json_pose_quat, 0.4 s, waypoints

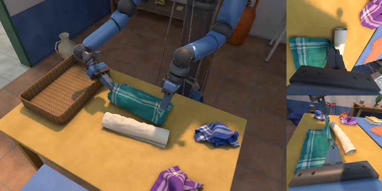R 590 -171 115, 23 88 -41, 95 -11 30, 2. L 588 97 125, 41 -8 -91, 91 3 41, 5. Base. Camera 1155 291 810, -61 -32 -72, -48 88 2
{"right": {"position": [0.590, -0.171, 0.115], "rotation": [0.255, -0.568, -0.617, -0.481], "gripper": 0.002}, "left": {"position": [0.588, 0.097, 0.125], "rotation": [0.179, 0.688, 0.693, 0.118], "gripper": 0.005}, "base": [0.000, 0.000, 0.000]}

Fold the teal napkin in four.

{"right": {"position": [0.581, -0.171, 0.111], "rotation": [0.206, -0.486, -0.704, -0.475], "gripper": 0.000}, "left": {"position": [0.579, 0.095, 0.121], "rotation": [0.190, 0.687, 0.689, 0.128], "gripper": 0.000}}
